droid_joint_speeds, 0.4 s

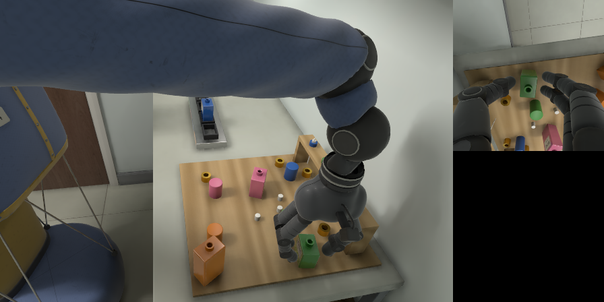R joints 127 25 -134 82 -69 36 -45, 892 -251 56, -1 0 -100, -99 -10 1, 50, tips 0 -37 176, 15 35 178, -15 36 178. Torso joints 466. Base. Camera 739 -587 531, -4 78 -62, 99 9 5

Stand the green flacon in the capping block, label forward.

[0.00, 0.00, 0.00, 0.01, 0.00, -0.02, 0.01, 0.67, 0.000, 0.000, 0.000, 0.000, 0.000, 0.000, 0.000, 0.000, 0.000, 0.000, 0.000, 0.000, 0.000]
